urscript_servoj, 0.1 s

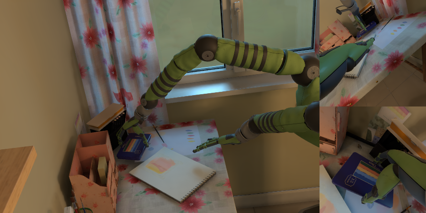R joints 35 50 -33 76 45 9 -30, 497 -846 57, -2 3 -100, 49 -87 -4, 107, tips 15 -13 145, 23 108 144, 6 109 144. L joints -37 97 41 84 -141 45 97, 314 -475 14, 10 -17 -98, -48 85 -20, 31, tips 63 -122 85, 27 -162 112, 4 -174 119. Torso joints 508. Camera 1421 435 1125, -57 -66 -49, -70 70 -14
servoj([0.6191, 0.8766, -0.5843, 1.3269, 0.7785, 0.1594, -0.5171]) # right
rq_move(25) # right
set_thumb([0.015, -0.013, 0.145]) # right
set_index([0.023, 0.108, 0.144]) # right
set_middle([0.006, 0.109, 0.144]) # right
servoj([-0.6465, 1.6903, 0.7126, 1.4580, -2.4626, 0.7827, 1.6844]) # left
rq_move(188) # left
set_thumb([0.063, -0.122, 0.085]) # left
set_index([0.027, -0.162, 0.112]) # left
set_middle([0.004, -0.174, 0.119]) # left
set_torso([0.508])

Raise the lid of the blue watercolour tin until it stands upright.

servoj([0.6180, 0.7717, -0.4832, 1.5245, 0.7631, 0.0212, -0.5699]) # right
rq_move(57) # right
set_thumb([0.015, 0.003, 0.146]) # right
set_index([0.022, 0.090, 0.146]) # right
set_middle([0.005, 0.095, 0.144]) # right
servoj([-0.7448, 1.7809, 0.7129, 1.1875, -2.3701, 0.6602, 1.5738]) # left
rq_move(187) # left
set_thumb([0.062, -0.122, 0.085]) # left
